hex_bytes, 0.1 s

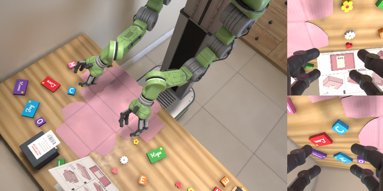R -170 996 581, -62 78 -8, 42 24 -88, 57, tips 18 -41 147, 18 32 147, -18 32 147, -18 -32 147. L 65 990 334, -33 80 -49, 70 -14 -70, 56, tips 18 41 147, 18 -31 147, -18 -31 147, -18 31 147. Base. Camera 1140, 11 89 45, 99 -13 0

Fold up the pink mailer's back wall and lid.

82B81A837800800800B5780083A80080080080080080080080080080083D7E78437D37F980DAC08007C6800800800800800800800800800800800800800
